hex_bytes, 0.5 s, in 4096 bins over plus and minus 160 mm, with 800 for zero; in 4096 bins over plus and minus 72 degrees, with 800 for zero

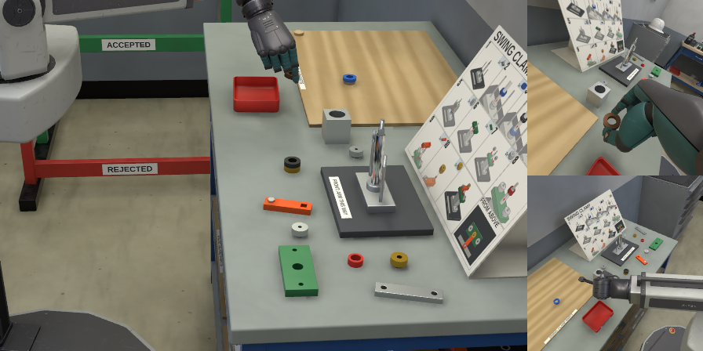R 77 693 1610, 31 95 9, 31 -1 -95, 9, tips 15 25 121, 15 66 122, 7 33 71, -8 29 64, -17 31 56. Camera 1661, 1 50 86, 100 -3 0

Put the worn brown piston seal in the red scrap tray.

5E534A9008157A27BAFFF800800800800800800800800800800800800800800800
